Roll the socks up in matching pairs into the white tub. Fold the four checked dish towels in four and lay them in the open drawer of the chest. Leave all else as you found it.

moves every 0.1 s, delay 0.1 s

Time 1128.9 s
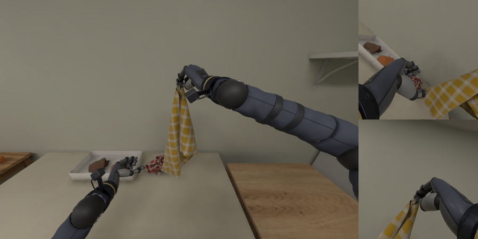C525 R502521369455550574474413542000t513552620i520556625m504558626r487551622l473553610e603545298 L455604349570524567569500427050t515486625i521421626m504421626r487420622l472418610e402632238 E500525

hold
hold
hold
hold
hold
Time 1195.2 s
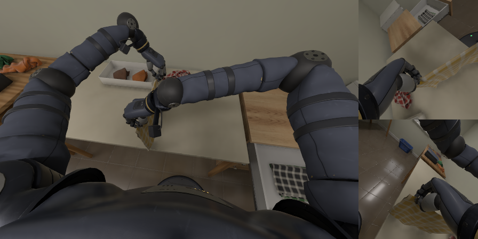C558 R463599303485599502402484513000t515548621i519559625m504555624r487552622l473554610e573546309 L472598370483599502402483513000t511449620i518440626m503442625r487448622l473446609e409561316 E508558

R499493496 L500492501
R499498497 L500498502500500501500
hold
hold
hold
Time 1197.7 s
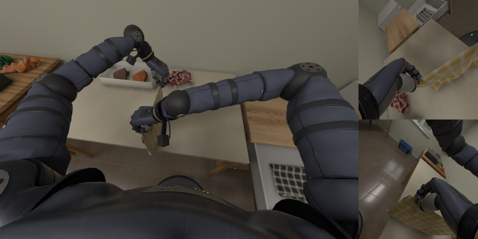C558 R468608300482598502402482513000t515548621i519559625m504555624r487552622l473554610e579553308 L477608366483598503402483513000t511449620i518440626m503442625r487448622l473446609e409566315 E508558

R520518496499500499500 L520518497500500499500
R520518497 L521517498
R520519497 L521519498501500499500
R522521496500500499500 L522520497501500498500
R523522495500500498500 L523520496
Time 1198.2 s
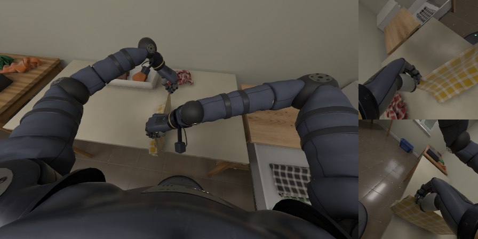C558 R480619299483599502402483514000t515548621i519559625m504555624r487552622l473554610e591560303 L489619365484599503402484513000t511449620i518440626m503442625r487448622l473446609e417572317 E508558

R524522496 L524520497500500499500
R524522496499500499500 L524521498500500498500
R524522496499500498500 L524522497
R524522495 L524522497500500499500
R524522495500500499500 L524521497500500498500
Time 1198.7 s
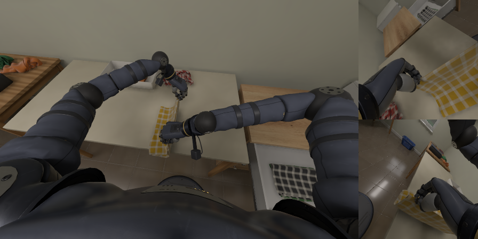C558 R491629297486599501402486514000t515548621i519559625m504555624r487552622l473554610e599564298 L501629363487599502402486513000t511449620i518440626m503442625r487448622l473446609e424577318 E508558

R525523495500500498500 L524521497500500498500
R524522496500500497500 L524521497500500498500
R523521496499500497500 L523520497500500497500
R523521496499500498500e511499491 L522520497
R522520496500500498500 L521518498501500498500
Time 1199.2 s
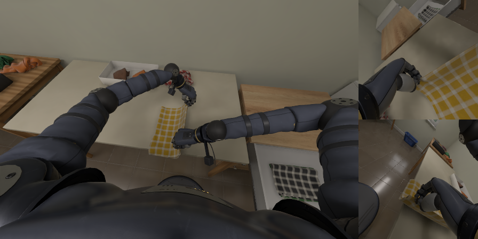C558 R504641295490599501401489514000t515548621i519559625m504555624r487552622l473554610e608567292 L514641361490600501401490514000t511449620i518440626m503442625r487448622l473446609e435583318 E508558

R521519496500500497500 L521518497501500497500
R520518496 L520517497500500497500
R519516496499500498500 L519515498500500498500
R519515496499500498500 L518513498500500498500
R518513497500500498500 L518512498500500498500
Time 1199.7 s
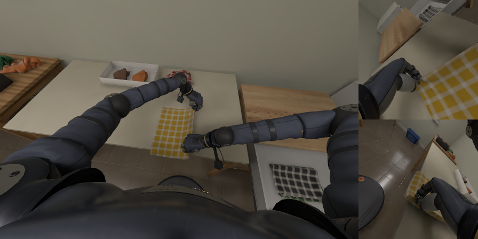C558 R517651293493600500401493514000t515548621i519559625m504555624r487552622l473554610e614567286 L526651360494600501401494514000t511449620i518440626m503442625r487448622l473446609e447589316 E508558

R517512497500500497500 L517510499500500498500
R516512497 L516510499500500498500
R515511497499500498500 L515509499500500498500
R515510497499500498500 L514509498500500498500
R515509497500500498500 L514508499500500498500
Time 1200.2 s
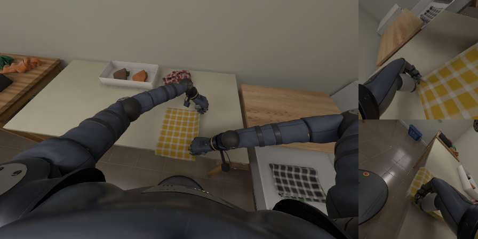C558 R525657292497600500401497513000t515548621i519559625m504555624r487552622l473554610e617566284 L535657358498600500401498514000t511449620i518440626m503442625r487448622l473446609e456591314 E508558

R514508497500500498500 L513507499500500498500
R508505498 L508503500
R503502499
L499499501
hold
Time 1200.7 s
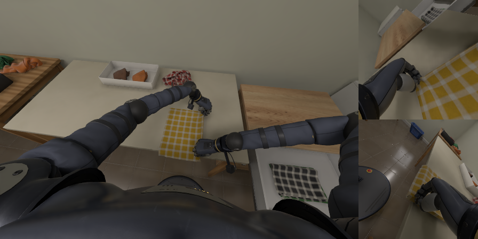C558 R530660292499600500401499513000t515548621i519559625m504555624r487552622l473554610e618565282 L540660358500600500401500514000t511449620i518440626m503442625r487448622l473446609e460592313 E508558

hold
Rt505524486i501481492m501493496r500502500l499501500 Lt507480488i502520491m501510495r500498500l499498500
Rt502506496i501492497m501501499r500507500l499506500 Lt505498498i502509496m501502498r500492500l499493501
Rt500486502i501503499m500509500r500511500l498512500 Lt503517504i502497499m501494499r500486500l500491500
R500501500t499480503i499507500m500510501r501508499l500509500 Lt502523505i499493500m501492500r500489500l500488500
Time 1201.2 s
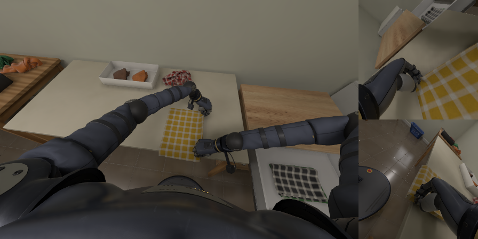C558 R530660291499600500401499513000t516547621i522559625m504556624r487554622l472556610e619565282 L540660358500600500401500514000t513450620i522441626m503441625r487446622l472444609e460592313 E508558

Rt499478503i500508500m500510501r500509500l500507500 Lt502525505i499492500m500492500r500492500
Rt500488502i500506501m500505501l501505500 Lt500513502m500496501l500494500
Rt500496500i500502500m500501500 Lt500504500i500499500
Rt500501500 Lt500499500
Ri500499500
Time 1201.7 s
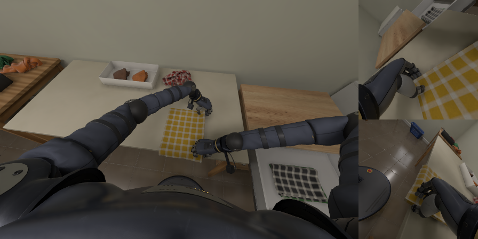C558 R530660291499600500401499513026t515526624i521567625m504567625r487567621l472568610e619565282 L540660358500600500401500514026t515474625i521433625m504433625r487433622l472431609e460591313 E508558

hold
hold
L500500500
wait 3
R505492499 L505492499
R509484498 L510485498
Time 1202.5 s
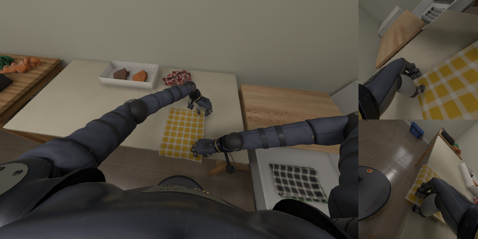C558 R530660291499600500401499513024t515527624i521566625m504566625r487567622l473569610e619564282 L540659358500600500401500514025t515473625i521434625m504433626r487433622l472431609e460591313 E508558

R509484498500501500500 L510483498501499500500
R507488498500502502500 L506486498
R506491498501503504500e514502481 L501488498500497500500
R505493498502505506500 L497489498499495500500
R504495497502506508500 L494489497500495500500
